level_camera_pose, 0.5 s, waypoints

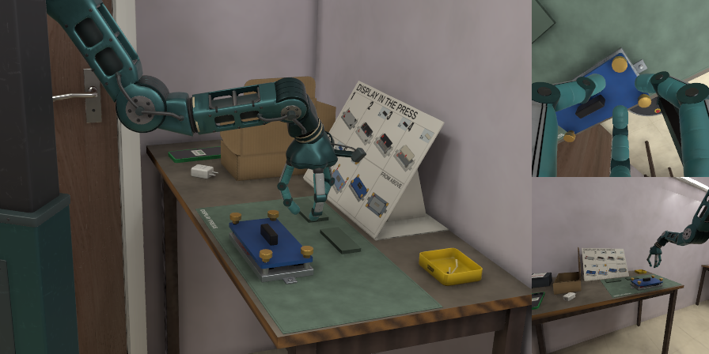R 98 587 1454, 0 100 0, -69 0 -73, 36, tips 0 -27 152, 23 13 152, -23 13 153. Base. Camera 731, 1 34 94, 100 -2 0
R524647614500600500431500427036t500500500i500500500m500500500 B500500500

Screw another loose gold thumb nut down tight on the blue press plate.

R523648616503600500467501405036t500501501m501499499
